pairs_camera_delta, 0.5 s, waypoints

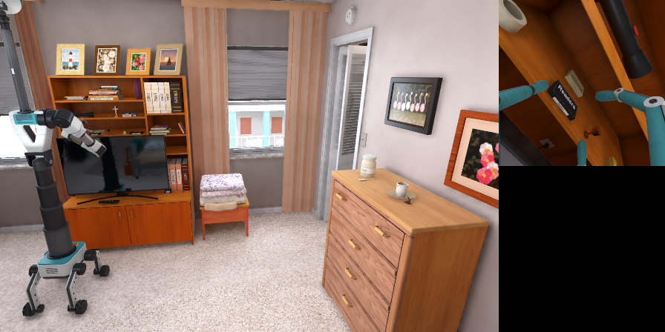R -1514 -361 2607, -6 -9 99, 84 -54 0, 99, tips 0 -65 199, 26 15 197, -62 36 199. Base. Camera 669, 0 -95 -31

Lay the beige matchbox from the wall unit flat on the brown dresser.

position x=-2 y=-16 z=+105 rotation rx=+0.8 ry=-5.8 rz=-1.8 grip=-12 thumb thumb_x=+0 thumb_y=+0 thumb_z=+0 index index_x=-18 index_y=-11 index_z=-4 middle middle_x=+0 middle_y=+0 middle_z=+0
